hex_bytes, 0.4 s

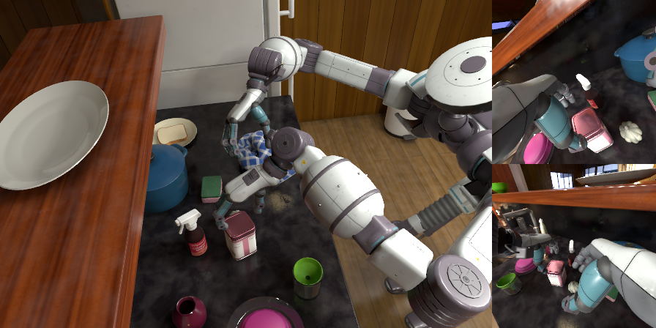R -36 771 863, 23 82 -52, -91 0 -41, 74, tips 21 11 153, 30 105 154, 6 105 154. L -78 842 680, -15 99 -4, 89 15 43, 85, tips 21 -5 153, 30 -110 155, 6 -111 155. Camera 1008, -5 69 72, 100 7 0

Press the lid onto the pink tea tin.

7F87FF7FB7FF8008015FD80080080080080080080080080055A80C66C8008008014A7800800800800800800800800800
